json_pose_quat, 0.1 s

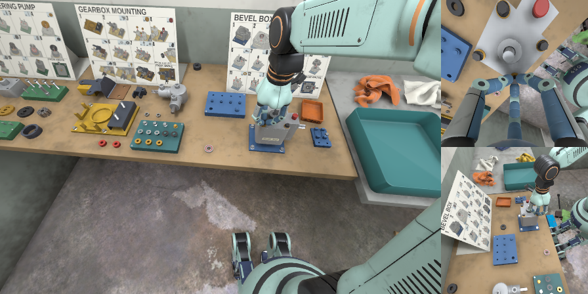R 403 72 149, 0 1 -100, -100 -2 0, 7, tips 0 -11 146, 11 5 146, -9 6 146. Camera 48 210 560, 53 0 -85, 0 -100 0
{"arm": {"position": [0.403, 0.072, 0.149], "rotation": [0.002, -0.714, 0.700, 0.001], "gripper": 0.007, "thumb": [0.000, -0.011, 0.146], "index": [0.011, 0.005, 0.146], "middle": [-0.009, 0.006, 0.146]}}

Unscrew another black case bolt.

{"arm": {"position": [0.403, 0.072, 0.148], "rotation": [0.002, -0.705, 0.709, 0.001], "gripper": 0.006, "thumb": [0.000, -0.012, 0.146], "index": [0.012, 0.005, 0.146], "middle": [-0.010, 0.007, 0.146]}}
